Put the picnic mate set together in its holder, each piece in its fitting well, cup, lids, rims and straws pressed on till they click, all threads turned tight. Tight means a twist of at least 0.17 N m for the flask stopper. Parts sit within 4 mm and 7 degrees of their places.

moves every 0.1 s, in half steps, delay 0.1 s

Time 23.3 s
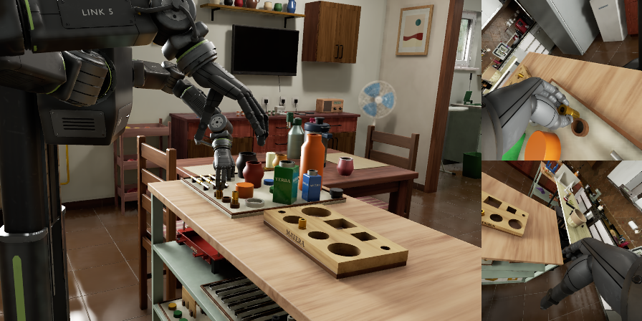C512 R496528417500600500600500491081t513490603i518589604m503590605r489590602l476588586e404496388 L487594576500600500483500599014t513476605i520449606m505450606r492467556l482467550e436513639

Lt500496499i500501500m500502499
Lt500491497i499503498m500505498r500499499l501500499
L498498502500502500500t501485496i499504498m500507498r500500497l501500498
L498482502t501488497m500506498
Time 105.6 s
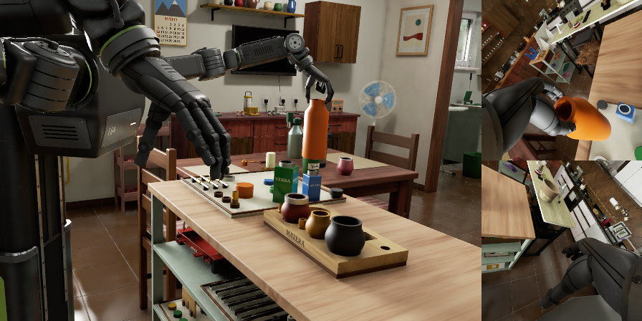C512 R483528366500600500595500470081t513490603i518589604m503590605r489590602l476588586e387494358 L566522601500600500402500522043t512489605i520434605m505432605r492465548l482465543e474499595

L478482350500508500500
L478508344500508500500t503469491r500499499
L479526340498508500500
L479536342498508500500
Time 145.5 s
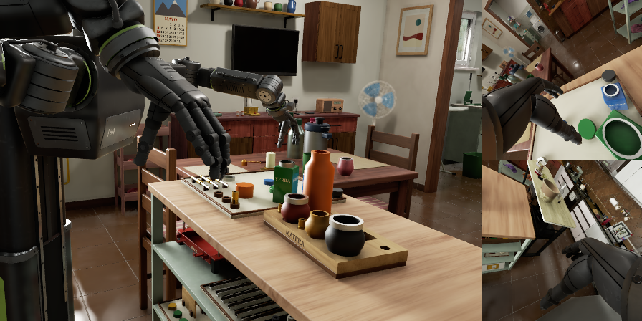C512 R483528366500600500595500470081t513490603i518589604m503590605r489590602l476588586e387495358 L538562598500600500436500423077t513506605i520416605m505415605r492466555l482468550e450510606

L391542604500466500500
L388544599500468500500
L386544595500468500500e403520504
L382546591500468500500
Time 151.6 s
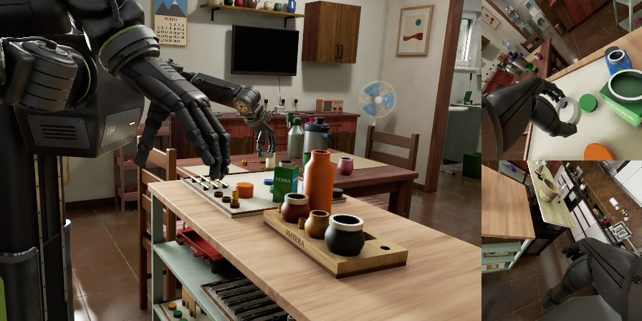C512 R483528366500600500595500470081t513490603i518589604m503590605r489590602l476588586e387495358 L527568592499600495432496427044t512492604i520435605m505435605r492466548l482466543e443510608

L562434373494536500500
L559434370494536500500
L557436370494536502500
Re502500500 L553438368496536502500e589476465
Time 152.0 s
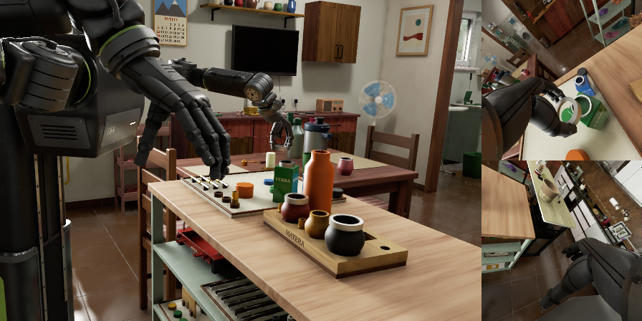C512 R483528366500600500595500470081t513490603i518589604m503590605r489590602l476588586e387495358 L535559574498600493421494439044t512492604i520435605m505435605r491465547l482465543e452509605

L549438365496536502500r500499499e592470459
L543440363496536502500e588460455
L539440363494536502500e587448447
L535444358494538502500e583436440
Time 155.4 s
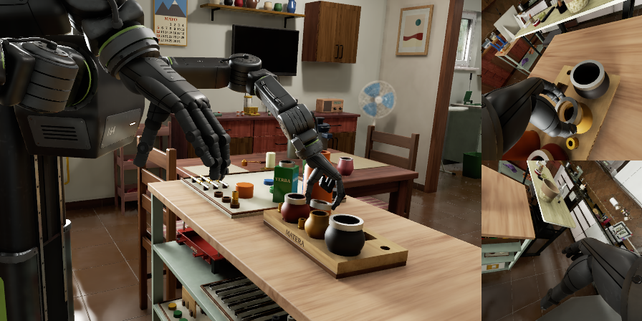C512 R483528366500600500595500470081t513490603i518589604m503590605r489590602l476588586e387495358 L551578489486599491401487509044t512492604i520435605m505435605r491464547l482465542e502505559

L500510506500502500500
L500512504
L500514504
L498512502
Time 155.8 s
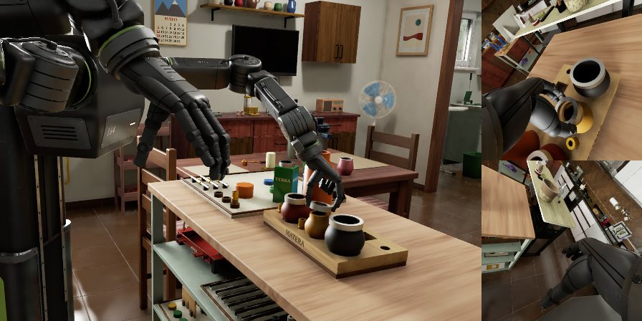C512 R483528366500600500595500470081t513490603i518589604m503590605r489590602l476588586e387495358 L551580489486599491401486510044t512492604i520435605m505435605r491464547l482465542e502506559

L496510502
L492506499
L490504497
L490502497502500496500
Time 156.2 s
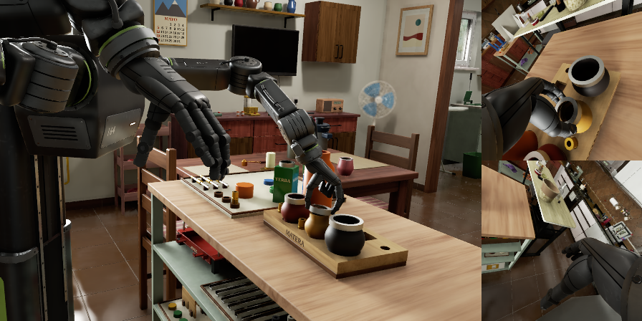C512 R483528366500600500595500470081t513490603i518589604m503590605r489590602l476588586e387495358 L551581489486599491401486510044t512492604i520435605m505435605r491464547l482465542e502507559

L490504497505500490500
L492504499509500485500
L492506499512500481500
L496506500512500481500
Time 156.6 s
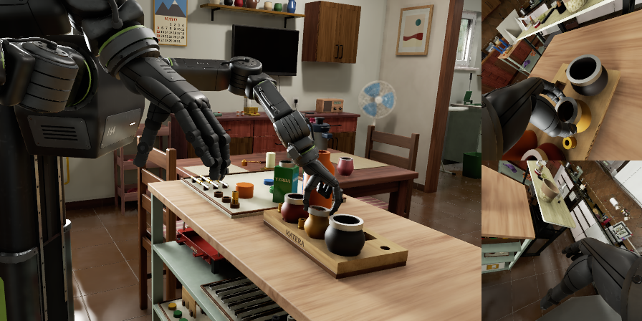C512 R483528366500600500595500470081t513490603i518589604m503590605r489590602l476588586e387495358 L550582489490599494401491509044t512492604i520435605m505435605r491464547l482465542e502507559

L498508502509500483500
L500508502t503480497
L500508504
L500508504e503498490
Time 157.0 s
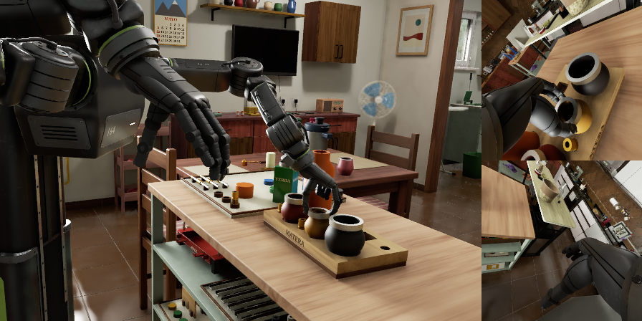C512 R483528366500600500595500470081t513490603i518589604m503590605r489590602l476588586e387495358 L550583489499600499400499509044t513492605i520434605m505435605r491464547l482465542e503508557

Le503496492
hold
L498502502t500480497
hold
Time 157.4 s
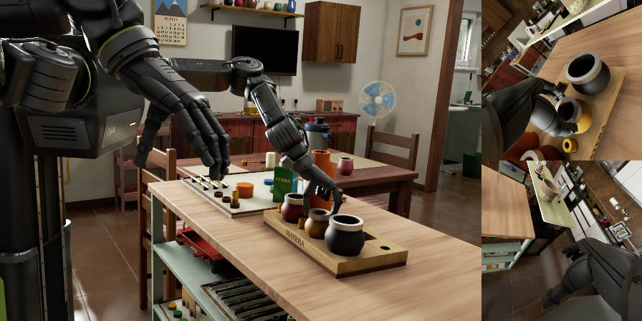C512 R483528366500600500595500470081t513490603i518589604m503590605r489590602l476588586e387495358 L551584489499600499400499509044t514492605i520434605m505435605r491464547l482465542e503508557

L498502502500500500500
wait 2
L498500502t500490499i500505499m500505499
L498498502t501500500i500501500m500501500
Lt500501500i500499500m500499500
Lt500501500i500498500m500498500
L498498502500502500500t500501500i500498500m500497500
Lt500502500i500497500m500497500
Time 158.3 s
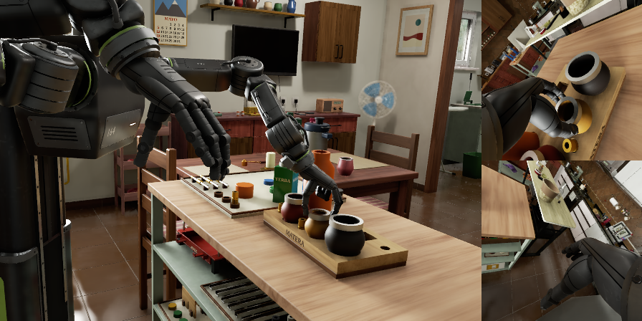C512 R483528366500600500595500470081t513490603i518589604m503590605r489590602l476588586e387495358 L551584489499600499400499509048t514494604i520432605m505434605r491464547l482465542e503507556

L498490502t500504500i500497500m500497500
L498482502t499502500i500496500m500495500r500500501l500500501
L498472502t499499500r500502505l500501502
L498470504r500501504l500502505
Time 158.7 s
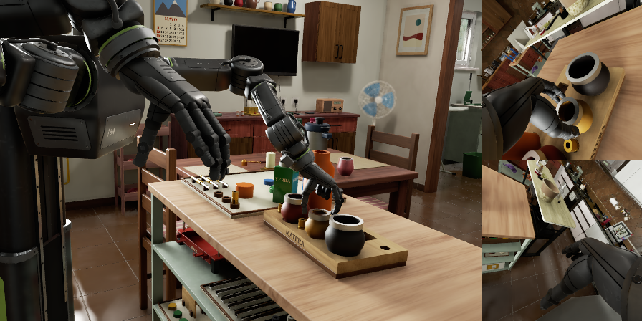C512 R483528366500600500595500470081t513490603i518589604m503590605r489590602l476588586e387495358 L550582489499600500400499510055t514497604i520429605m505429605r491464547l482465543e503507557

L498476504m500499500r500502504l500501503
Lr500500504
Lt499499500r500501504l501500501
Lr500499503
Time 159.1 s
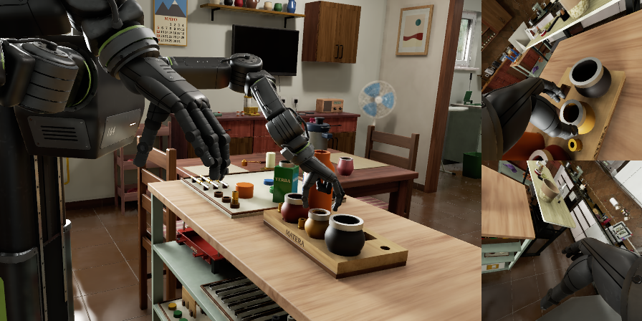C512 R483528366500600500595500470081t513490603i518589604m503590605r489590602l476588586e387495358 L550579489499600500401499510054t513495604i520428605m505427605r492466554l482467546e503505558

Lr500500502
Lt500499500l500500501
L498498502t500497500i499503500m500503500l500500503
Lt500492500i499509500m500508500
Lt500496500i500506500m500506500
L496500500t500494500i500503500m500503500r500500499l501500500
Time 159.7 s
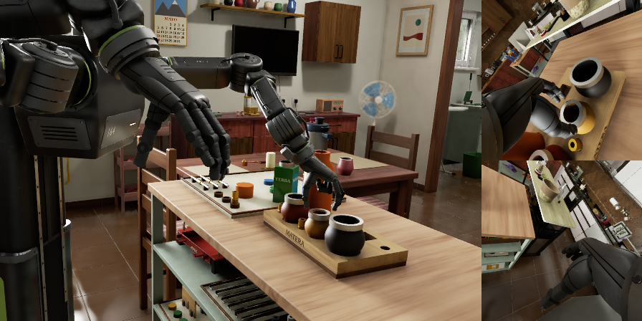C512 R483528366500600500595500470081t513490603i518589604m503590605r489590602l476588586e387495358 L550579489499600500400499510049t512492604i520430605m505430605r492466555l482467549e503505558

L496500500500500498500t500499500i500501500m500502500r500501500
Lt500496500i500505500m500505500r500500501
L496500500t500496500r500500501
L496504500t500496500i500505500m500505500l500500501
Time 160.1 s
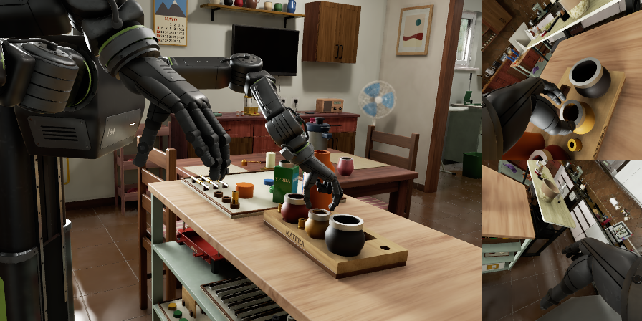C512 R483528366500600500595500470081t513490603i518589604m503590605r489590602l476588586e387495358 L550579489500600500400500510039t512487605i520435605m505435605r492467555l483467550e503505557

L496510500t500499500i500501500m500501500
L498514502t501493499i500504500m500504499r500500499l500500499
L498516502t500498500i500501500m500501500l499500500
L498516502t500495499i500503499m500503499l500500499
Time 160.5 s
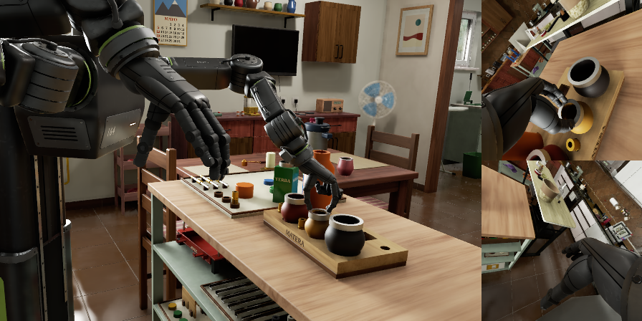C512 R483528366500600500595500470081t513490603i518589604m503590605r489590602l476588586e387495358 L550580488500600500400500510031t513483604i520440605m505439605r492466556l482467550e503506557

L498518502t499500500i500499500m500499500l500500501
L498522504
L500526504t500501501
L500530504m500498501
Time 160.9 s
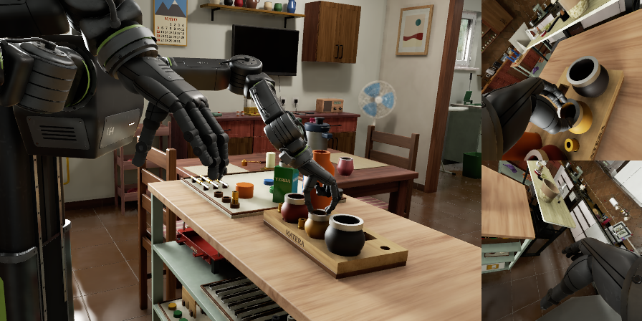C512 R482528366500600500595500470081t513490603i518589604m503590605r489590602l476588586e387495358 L550581488500600499400501510028t513481604i520440605m505441605r492466555l482467550e503507557

L500532504
L500534504i500499501
Lm501498501
Lm501497501
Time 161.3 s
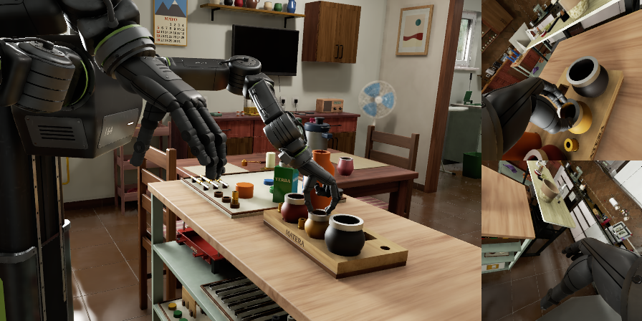C512 R482528366500600500595500470081t513490603i518589604m503590605r489590602l476588586e387495358 L550581488501600499401501510028t512481604i520440605m505441605r492466555l482467550e503507557

Lt500502501
Li501498500
hold
Li501498501m500497502
Rt500497499i500504498m500501499 Lt500503502m500497502
Rt500490495i500511494m500507496r500504498l500502499
Rt500484490i500519488m500515491r500512494l499506496
Rt500483488i500518487m500518488r500515491l498513490 Lt501504501
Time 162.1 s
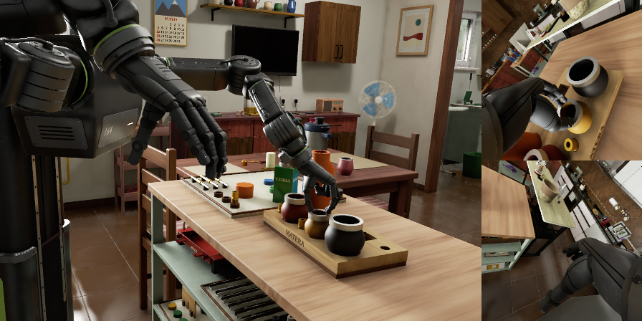C512 R481528366500600500595500470081t513481599i518596601m503596602r489594600l476590585e387495358 L549581488501600499400501510027t512480605i520440606m506440605r492466555l482467550e503507557

Rt499488489i500514489m500512491r500514490l498514487
Rt499494494i500508492m500508493l499510490 Lt501505501
Rt500497497i500503496r500507494 Lt501505501i501498500
Rm500503498l500503496 Lt501505501m500496501
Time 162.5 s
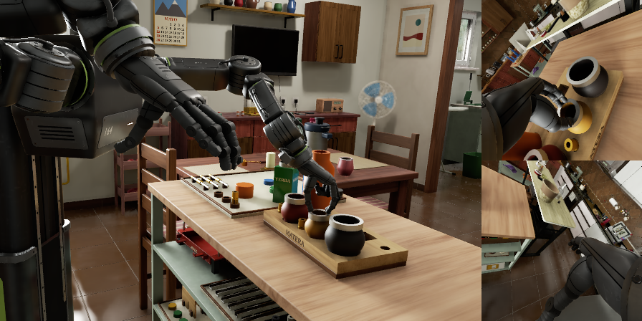C512 R481528366500600500595500470081t512469589i518611590m503609591r489608590l475602574e387495358 L550581488501600499400501510027t512480605i520440606m506440605r492466555l482467550e503507557

Rr500503497l499503496 L502530504t501507501i501496500m500494501
L502510504t501514500i501490500m500488501
L502486504502500500500t501522500i501482500m499480501e498482504
Rl499503496 L502464504t502530498i501475498m499473499
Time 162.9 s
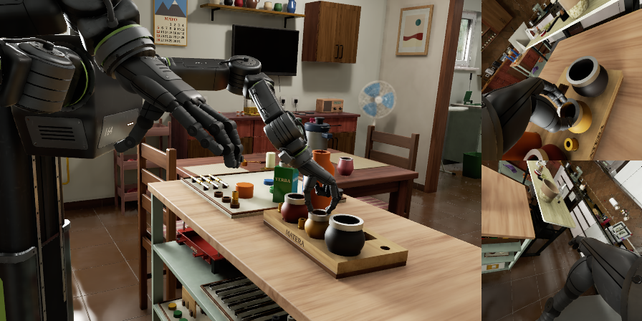C512 R482528366500600500595500470081t512469589i518610589m503611591r489611588l475602573e387495358 L550581488500600499400500510032t513482604i520437605m505437605r492466555l482467550e503507557

L504442506t500518498i500480498m499476498
L513416517500498500500t499503499i499495500m500494499
L529404532500494498500t499494500i499504501m501506500
L558414557500490500500t499494501i499507501m501510501e486456523
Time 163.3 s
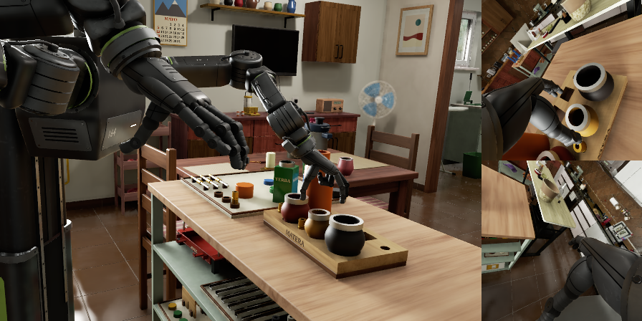C512 R483528366500600500595500470081t512469589i518610589m503611591r489611587l474604572e387495358 L552571490500600500400500509073t513503604i520418605m505416604r492466555l482467550e502501559

L582434581500486500500
L596454598500482500500
L599468612500480500500
L597478622500478498500
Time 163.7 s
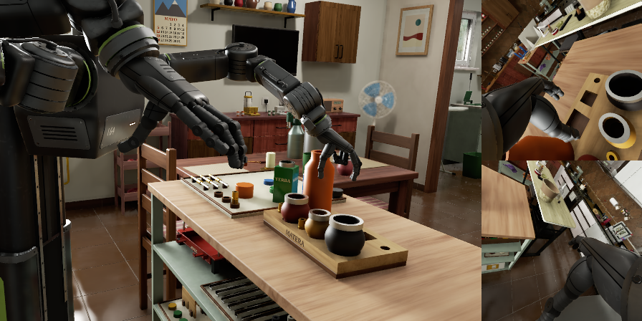C512 R483528366500600501595500470081t512469589i518610589m503611591r489611587l474604571e387495358 L563563500500600500400500502065t512500604i520422605m505422605r492466555l482467550e500497562

L590484628500478498500e492508519
L581490635500478498500e490510521
L573494638500478498500e490512521
L563496643500476498500e490516523
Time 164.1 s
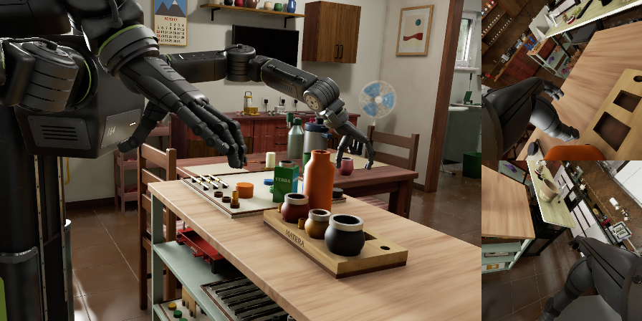C512 R483528366500600500595500470081t512469589i518610589m503611591r489611587l474604571e387495358 L579560522500600500401500490065t512500604i520422605m505422605r492466555l482467550e498499567

L552500649500476498500e490514523
L542504652500476500500
L532506655500476500500
L520508656500478498500
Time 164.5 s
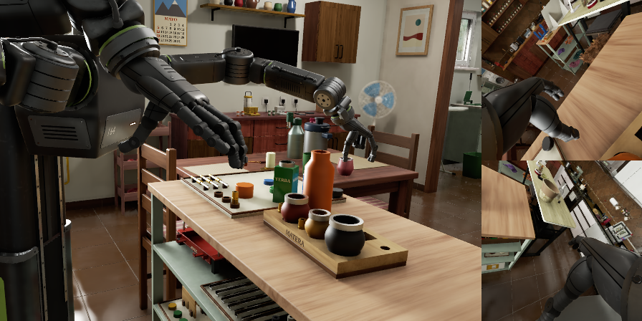C512 R483528366500600500595500470081t512469589i518610589m503611591r489611587l474604571e387495358 L586560541500600500402500479065t512500604i520422605m505422605r492466555l482467550e497500570

L509514657500478498500
L499522656502478498500e477518532
L492530654502478500500
L482544647502480500500
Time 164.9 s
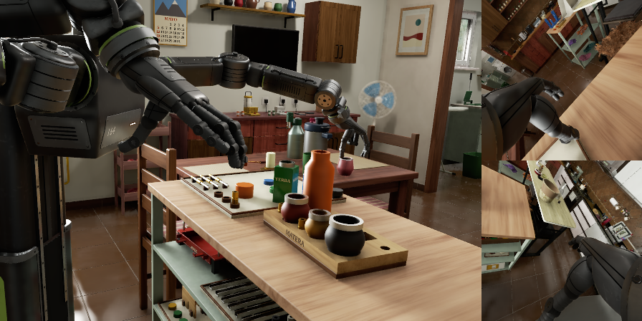C512 R483528366500600500595500470081t512469589i518610589m503611591r489611587l474605571e387495358 L588563565500600499405500468065t512500604i520422605m505422605r492466555l482467550e494504575

L477562635500482500500
L479586609500486500500
L482606577500490498500
L488608545
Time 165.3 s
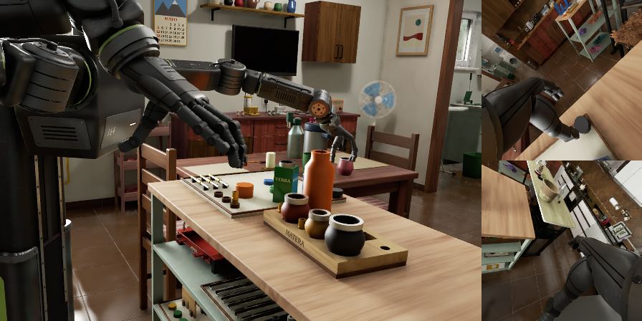C512 R483528366500600500595500470081t512469589i518610589m503611591r489611587l474605571e387495358 L585575586500600499409499459065t512499604i520422605m505422605r492466555l482467550e491511579

L492594521
L495566508
L496540502
hold
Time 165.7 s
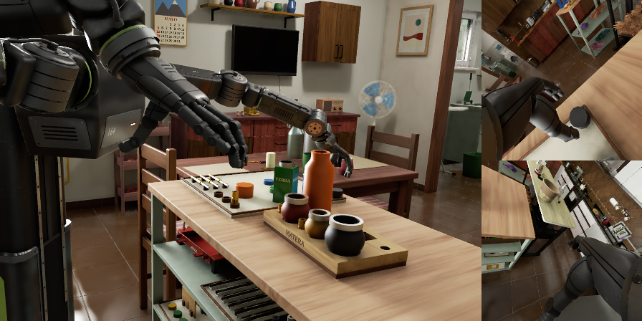C512 R483528366500600500595500470081t512469589i518610589m503611591r489611587l474605571e387495358 L585586589500600499409500458065t512499604i520422605m505422605r492466555l482467550e492517577

hold
L498502502
hold
hold
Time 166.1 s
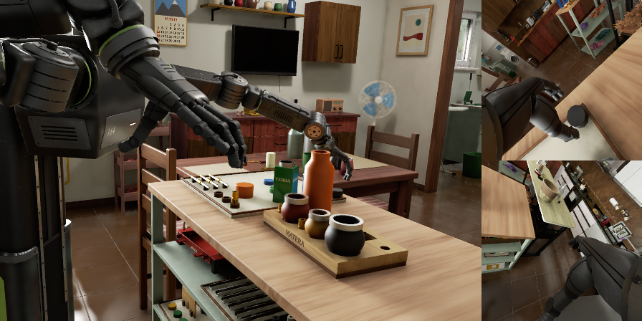C512 R483528366500600500595500470081t512469589i518610589m503611591r489611587l474605571e387495358 L585588589501600500409500458065t512499604i520422605m505422605r492466555l482467550e492519577

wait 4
L496498498
hold
hold
hold
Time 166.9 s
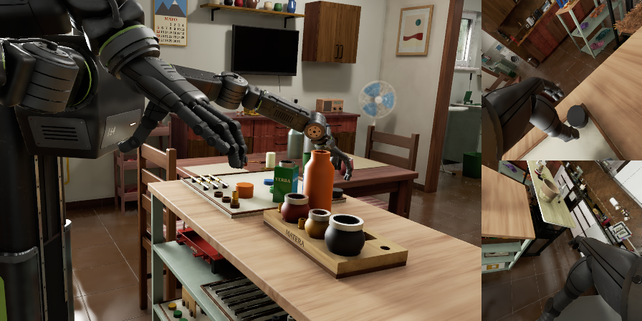C512 R483528366500600500595500470081t512469589i518610589m503611591r489611587l474605571e387495358 L585588589501600500409500458065t512499604i520422605m505422605r492466555l482467550e492519576

hold
R507504519504500498500t500505505i500495505m500494505r500495505l502495506 L496518500t500495500i500507500m500505500
R517508539510498499500t500510509i500489509m500489509r500489509l502490510 L496536500500500502500
R533518569518496497500t500511509i500488509m500488509r500488509l502490510 L496552500t500495500m500505500
R547524594524494496500t500509506l501495504 L498554498t500495500i500506500m500505500
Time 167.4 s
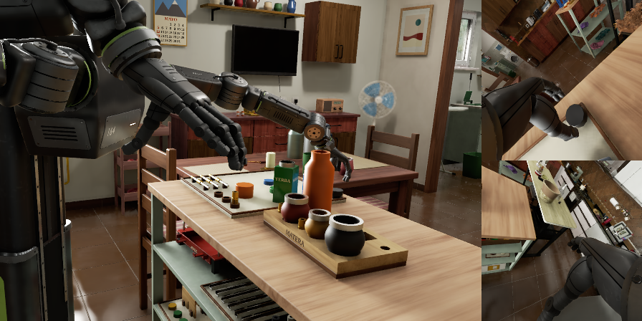C512 R484529368500600502595500470081t512473593i518606593m503606595r489607592l475600576e388495357 L584590589500600500409500458057t512496604i520427605m505425605r492466555l482467550e492520576

R557530613531494494500i500494504m500494504r500494504l500497502 L498544500t500495500i500506500m500505500
R562532625533494495500t500504501 L498532500i500506500m500505500
R564534632535494495500t500499500i500499501m500498501 Lt500496500i500505500m500505500
R563534636537494493500t500502500i500494502m500496501 L496508500t500496500i500504500m500505500
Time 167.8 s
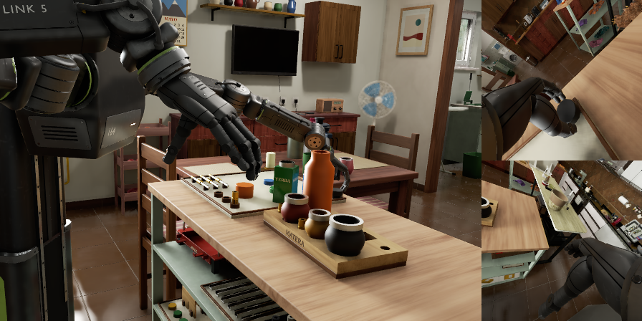C512 R492533383502599516596502473081t512482599i518596600m503597602r489597598l477592583e399499353 L584597588499600500409499458046t512491604i519434605m505431605r492466555l482467550e494525572

R565534636537494493500t500498499i500499500m500499500 Lt500496500i500504500m500505500
R565536636537494493500t500502501i500499501 L496500500502502500500t500501500i500499500m500505500
R567536636537492493500t500507502i500497501m500498500 Lm500505500
R567536636537492493500t500502501i500501500m500501500e621570516 Lt501493500i500503500m500502500l500500499
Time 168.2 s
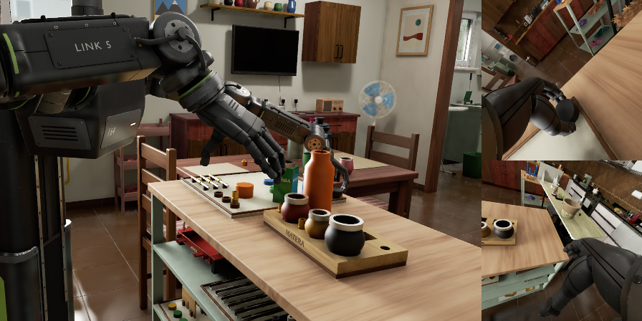C512 R502538404504594533597504476081t512482599i518594601m503595602r489596599l477591583e417509350 L584598588500600500409500458041t512489605i520436605m505436605r492466555l482467550e494526572

R567534636537492493500 L496500500500502500500t501483498i500507500m500504499r500500498l500500498
R565536636537494493500 L496496500t502477496i499510499m500507498l501500498
R565536638537494493500 L496480500t501482497i499507499m500506498r500500497l501500498
R565538638537494493500 L496458498t501482496i499509498m500508497l501500498e497466518
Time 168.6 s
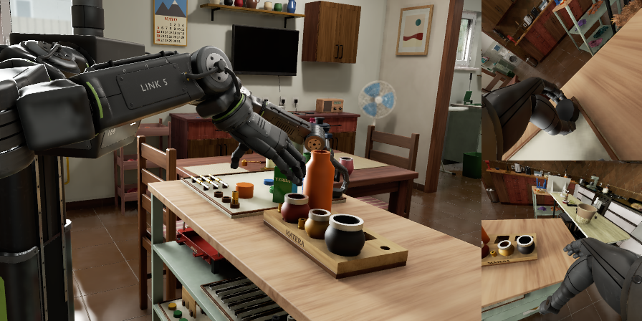C512 R513543425505586551598505481081t512485600i518595601m503595602r489596599l477591583e436520353 L584598588499600500409500459038t512487605i520437606m505436605r492466554l482467549e494526572

R567536636535494493500l500503498 L493426491t501483497r500500498e487440535
R565536636535494493500 L487398481500502500500r500500498l500500498e478424546
R565538636535494493500 L477384460500504500500t502482496r500500498l500500498e468416554
R565538636537494493500 L467380441500506500500e464420553
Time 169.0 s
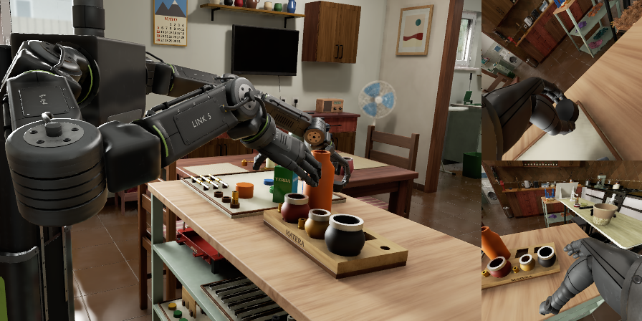C512 R525549449505573568599506486081t512484600i518595601m503596602r489596599l477594582e455535366 L584588587500600500409500459038t512487604i520437605m506437605r492467551l482467546e491515579

R567540634537494493500 L458382420498506500500r500500498l500500498e460424547
R567538634537494493500 L451388408498506500500
R567540634535494493500 L448392399498508500500
R567540634535494493500e553560617 L446398395500508500500
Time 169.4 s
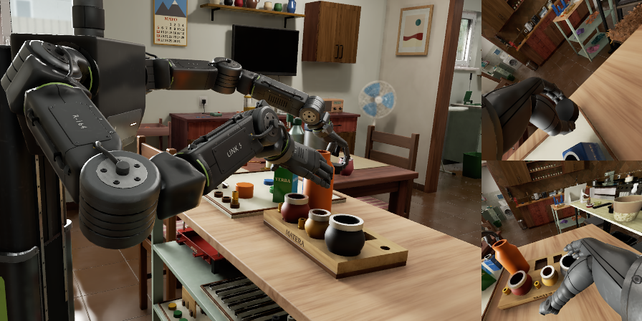C512 R534554468504561579599505491081t512484600i518595601m503596602r489596599l477594581e463544377 L579573578500600500408500462037t512487604i520437605m506436605r492467549l482467545e486506584

R567540634535494493500e549550620 L447400391500508500500r500499499l500499499
R567540634535496493500e546540624 L445404389500508502500
R566540630535496493500 L445406387500510502500
R564538624533496493500 L443408387500510502500
